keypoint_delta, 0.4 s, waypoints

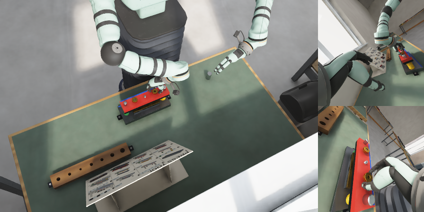R 27 1101 628, 0 100 0, -99 0 13, 19, tips 13 17 104, 13 61 105, 5 36 62. L 315 976 680, -47 85 -23, 55 49 68, 69, tips 13 2 105, 20 -80 105, 5 -81 105. Base. Camera 1229, 4 89 45, 100 -4 0

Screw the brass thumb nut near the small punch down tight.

R500500500481500502519500498t501517496i502483496m500500497 L500500500497498497502502503t500501500i500499500m500500500 B500500500
